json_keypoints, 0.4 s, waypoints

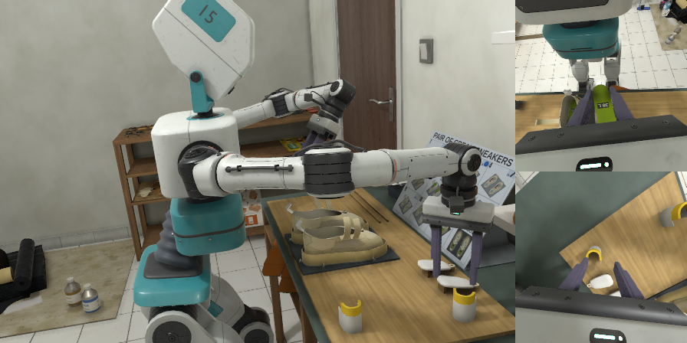R 558 -376 109, -1 1 -100, -75 66 1, 62. L 328 79 255, -58 -7 -81, -12 99 0, 41. Base. Camera 83 -1161 635, 9 95 -29, 99 -12 -10
{"right": {"points": [559.5, -377.1, 228.9, 588.8, -403.5, 108.4, 527.5, -349.2, 109.4]}, "left": {"points": [397.4, 87.5, 351.9, 324.0, 109.5, 254.6, 331.5, 48.6, 254.5]}, "base": [0.0, 0.0, 0.000]}

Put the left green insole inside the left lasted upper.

{"right": {"points": [575.8, -386.5, 228.0, 607.5, -412.6, 108.0, 544.1, -360.6, 108.0]}, "left": {"points": [383.3, 77.3, 294.2, 307.5, 105.6, 200.6, 309.0, 45.4, 200.5]}, "base": [-0.1, 0.0, 0.000]}
